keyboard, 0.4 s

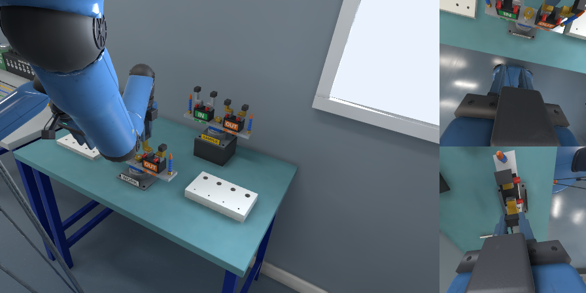R -214 576 914, -1 100 0, -46 0 -89, 27. L -356 525 769, 15 94 31, 90 1 -44, 30. Base. Camera 779, 5 55 84, 100 -10 0

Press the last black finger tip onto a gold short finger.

R> f18 s1 x27
